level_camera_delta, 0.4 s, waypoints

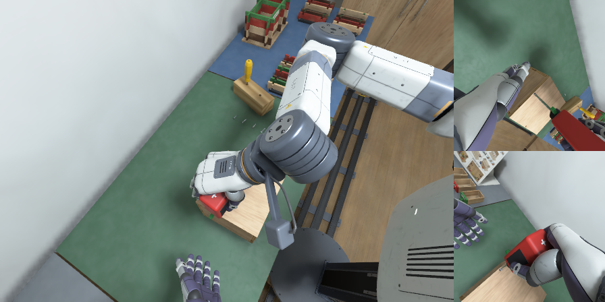R -31 427 121, -3 100 -2, -99 -3 10, 31, tips 33 25 123, 18 74 125, 4 67 123, -12 65 122, -27 68 109. L -49 489 34, 31 15 94, 42 -91 1, 30, tips 55 -104 75, 27 -144 97, 4 -154 102, -18 -145 97, -40 -123 85. Base. Camera 773, -3 88 47, 100 3 0

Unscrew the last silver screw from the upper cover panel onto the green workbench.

R500512502501499498484t489537485i502474493m501493498l500500500 L498501501500500500501t501500500i500500500m500501500r500500500l500499499 B500500500
